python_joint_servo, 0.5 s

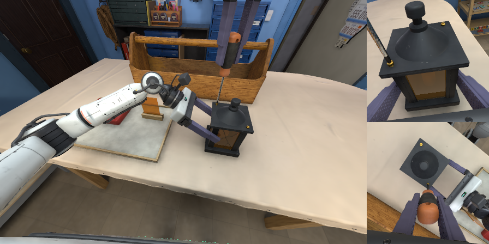R joints 126 13 -95 59 -61 110 -150, 497 -89 300, 1 0 -100, -33 94 0, 33. L joints 65 26 -64 93 -76 62 -43, 452 -93 83, -11 -82 -57, -99 14 0, 102. Torso joints 397. Base. Camera 150 5 416, 69 4 -72, 6 -100 0
right.servo_j([2.191, 0.222, -1.663, 1.025, -1.071, 1.913, -2.618])
right.gripper.move(0.033)
left.servo_j([1.142, 0.446, -1.114, 1.620, -1.331, 1.075, -0.754])
left.gripper.move(0.102)
torso.move(0.397)
base.move(0.000, 0.000, 0.000)

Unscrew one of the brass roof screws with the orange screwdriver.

right.servo_j([2.226, 0.198, -1.712, 0.986, -1.017, 1.917, -2.362])
right.gripper.move(0.000)
left.servo_j([1.147, 0.448, -1.115, 1.625, -1.333, 1.076, -0.746])
left.gripper.move(0.088)
